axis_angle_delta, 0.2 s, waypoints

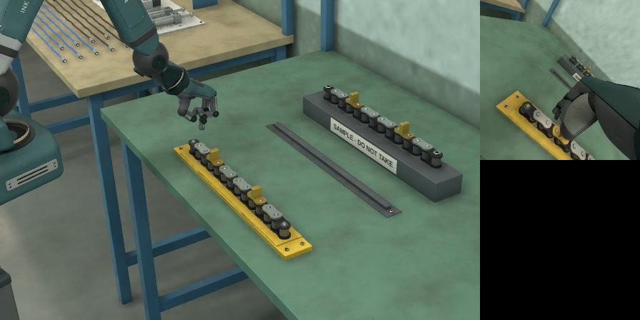R 511 -79 110, 1 2 -100, 97 -24 1, 0, tips 21 45 80, 17 50 125, 6 43 75. Base. Camera -559 -1305 950, 60 62 -50, 70 -72 -5

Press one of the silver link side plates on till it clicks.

position: 0.1 0.0 -1.7; rotation: -0.55 0.20 0.81 1.3; thumb: 0.0 0.0 0.0; index: 0.0 -0.2 0.0; middle: 0.0 0.0 0.0
base: 0.0 0.0 0.0
